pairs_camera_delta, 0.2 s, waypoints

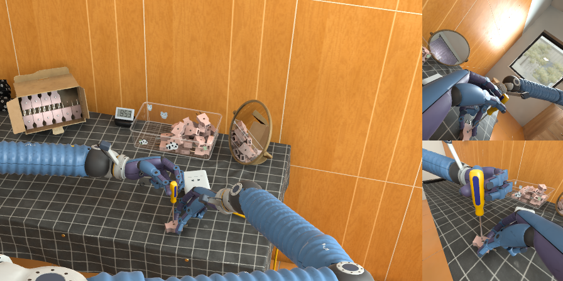R -85 219 1787, -64 69 34, -26 -61 74, 15, tips 17 20 145, 15 61 142, 7 37 67, -9 32 59. L -100 122 1710, 59 54 -60, -81 38 -45, 13, tips 16 -27 145, 24 -55 142, 7 -55 142, -9 -29 61. Camera 1936, 3 -77 -64

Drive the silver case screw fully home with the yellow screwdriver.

R: position x=+0 y=+1 z=+0 grip=-15 thumb thumb_x=-2 thumb_y=+9 thumb_z=+0 index index_x=+1 index_y=-9 index_z=-3 middle middle_x=+0 middle_y=+0 middle_z=-1 ring ring_x=+0 ring_y=+0 ring_z=+0 | L: position x=+0 y=+2 z=-3 rotation rx=+0.5 ry=-13.4 rz=-11.8 grip=-13 thumb thumb_x=+2 thumb_y=-30 thumb_z=-3 index index_x=-3 index_y=+15 index_z=-6 middle middle_x=-2 middle_y=+14 middle_z=-7 ring ring_x=+0 ring_y=+0 ring_z=+0
